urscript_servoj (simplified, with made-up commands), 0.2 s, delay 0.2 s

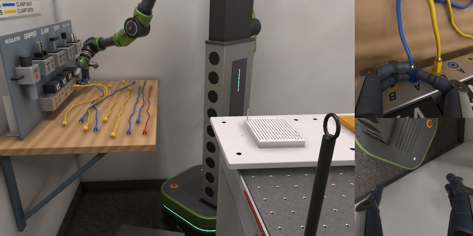R joints 1 -30 44 -23 -29 -10, 6 -217 624, 37 16 -92, 78 48 40, 126, tips 0 -75 146, 12 74 147, -12 74 147. L joints 16 24 54 -56 -94 -64, 517 487 911, -7 33 -94, -55 77 31, 6, tips 0 10 126, 12 -14 131, -12 -13 131. Torso joints 799. Base. Camera -998 1221 1346, 67 -65 -37, -70 -71 -1
right: servoj([0.0141, -0.5161, 0.7726, -0.3931, -0.5130, -0.1670])
right: rq_move(0)
right: set_thumb([0.000, -0.075, 0.146])
right: set_index([0.012, 0.074, 0.147])
right: set_middle([-0.012, 0.074, 0.147])
left: servoj([0.2744, 0.4109, 0.9369, -0.9825, -1.6431, -1.1123])
left: rq_move(242)
left: set_thumb([0.000, 0.010, 0.126])
left: set_index([0.012, -0.014, 0.131])
left: set_middle([-0.012, -0.013, 0.131])
set_torso([0.799])
set_base([0.000, 0.000, 0.0000])

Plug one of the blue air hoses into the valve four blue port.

left: servoj([0.2700, 0.3995, 0.9704, -0.9840, -1.6561, -1.1324])
left: rq_move(214)
left: set_thumb([0.000, 0.019, 0.130])
left: set_index([0.012, -0.018, 0.131])
left: set_middle([-0.012, -0.017, 0.130])
set_base([0.000, 0.000, 0.0001])
